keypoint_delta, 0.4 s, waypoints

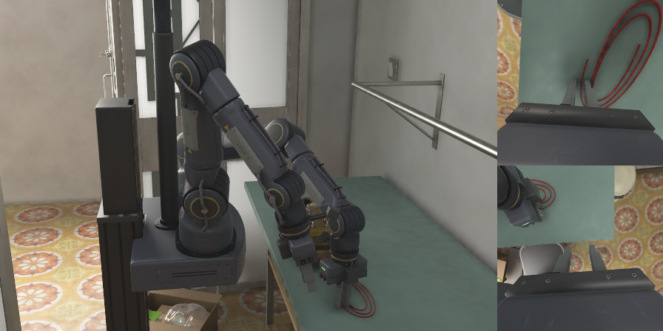R 135 604 1083, 27 96 3, 14 -1 -99, 34. L 235 742 1224, 0 100 1, 92 0 39, 15. Base. Camera 1535, 0 30 95, 100 0 0

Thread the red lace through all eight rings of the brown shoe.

R500500500 L509501485499499502503499494
